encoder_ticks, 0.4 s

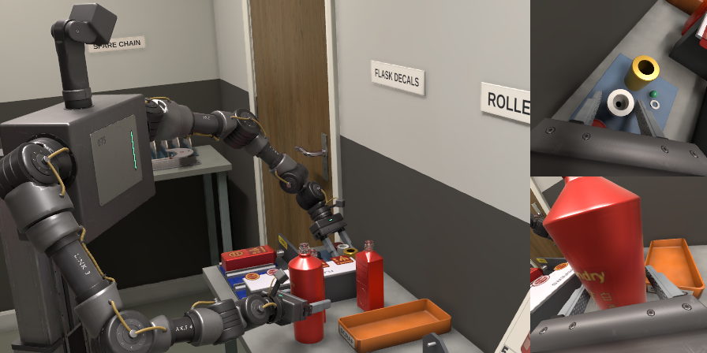R joints 30 13 -63 80 -7 -4 -148, 550 107 978, 49 85 -21, 87 -50 0, 91. L joints 63 64 -116 63 -1 24 -105, 551 561 908, 54 -35 -77, -55 -84 0, 59. Torso joints 912. Base. Camera 911 -1372 1738, -28 92 -28, 96 27 -7
2388,2193,1328,2964,1965,2007,365,91,2768,2772,731,2763,2040,2324,858,59,912,0,0,2048

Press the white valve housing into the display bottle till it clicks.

2388,2192,1328,2963,1965,2008,365,70,2767,2771,731,2759,2040,2326,858,0,912,0,0,2048
